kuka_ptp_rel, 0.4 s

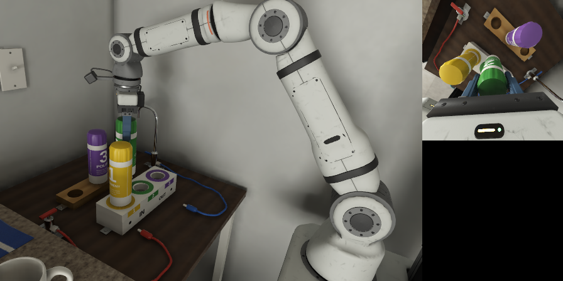R joints -1 32 79 0 68 -43, 666 15 236, 1 0 -100, 69 -72 0, 56. Torso joints 489. Base. Camera 164 598 562, 35 -85 -40, -89 -43 13

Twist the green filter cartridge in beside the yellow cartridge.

PTP_REL {A1 1.03, A2 -5.10, A3 8.69, A4 0.41, A5 -3.31, A6 -13.70}
GRIP(45.7)
